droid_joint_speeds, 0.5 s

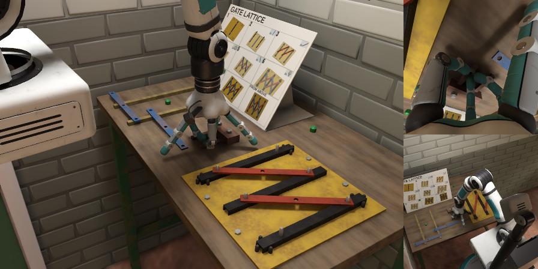R joints -14 49 114 1 17 -54, 494 108 12, 0 0 -100, 39 92 0, 14, tips 0 -15 132, 111 -36 131, 8 12 132, -9 12 132, -110 -36 131. Torso joints 770. Base. Camera 40 -538 512, 48 71 -52, 83 -56 0

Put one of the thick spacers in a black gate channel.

[0.12, -0.22, 0.01, -0.01, 0.21, -0.03, 1.00, 0.000, 0.004, -0.002, -0.017, 0.005, 0.014, -0.002, -0.004, -0.002, 0.003, -0.004, -0.002, 0.017, 0.005, 0.013, 0.000, 0.000, 0.000, 0.000]
